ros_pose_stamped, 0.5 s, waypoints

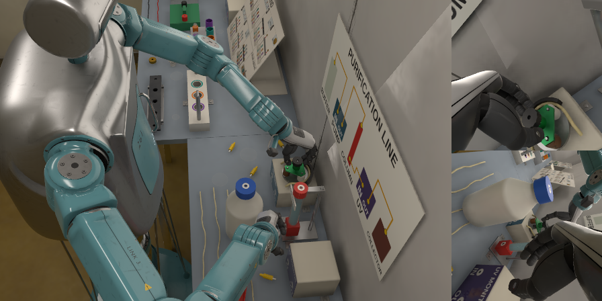R 428 -202 179, 47 -4 -88, 8 100 0, 35, tips 15 22 124, 21 72 125, 4 71 125. L 526 67 143, -1 1 -100, -99 -10 0, 32, tips 15 -23 124, 21 -70 125, 3 -70 125. Base. Camera 252 -710 1146, 6 64 -77, 100 -8 1
right_pose: {position: {x: 0.4277, y: -0.2018, z: 0.1789}, orientation: {x: 0.040, y: 0.969, z: -0.011, w: 0.242}}
right_gripper: {position: 0.0350}
right_thumb: {thumb_x: 0.0152, thumb_y: 0.0217, thumb_z: 0.1241}
right_index: {index_x: 0.0211, index_y: 0.0720, index_z: 0.1251}
right_middle: {middle_x: 0.0042, middle_y: 0.0714, middle_z: 0.1253}
left_pose: {position: {x: 0.5264, y: 0.0675, z: 0.1428}, orientation: {x: -0.742, y: 0.670, z: 0.005, w: 0.001}}
left_gripper: {position: 0.0320}
left_thumb: {thumb_x: 0.0151, thumb_y: -0.0231, thumb_z: 0.1240}
left_index: {index_x: 0.0214, index_y: -0.0702, index_z: 0.1253}
left_middle: {middle_x: 0.0034, middle_y: -0.0700, middle_z: 0.1250}
base: {forward: 0.0000, left: 0.0000, turn_left: 0.000}

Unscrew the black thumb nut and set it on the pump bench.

right_pose: {position: {x: 0.4274, y: -0.2024, z: 0.1793}, orientation: {x: 0.041, y: 0.969, z: -0.011, w: 0.242}}
right_thumb: {thumb_x: 0.0153, thumb_y: 0.0210, thumb_z: 0.1243}
right_index: {index_x: 0.0210, index_y: 0.0711, index_z: 0.1254}
right_middle: {middle_x: 0.0042, middle_y: 0.0716, middle_z: 0.1254}
left_pose: {position: {x: 0.5266, y: 0.0694, z: 0.1428}, orientation: {x: -0.332, y: 0.943, z: 0.004, w: -0.002}}
left_gripper: {position: 0.0343}
left_thumb: {thumb_x: 0.0150, thumb_y: -0.0234, thumb_z: 0.1240}
left_index: {index_x: 0.0214, index_y: -0.0716, index_z: 0.1253}
left_middle: {middle_x: 0.0034, middle_y: -0.0709, middle_z: 0.1250}
base: {forward: -0.0006, left: -0.0003, turn_left: 0.000}
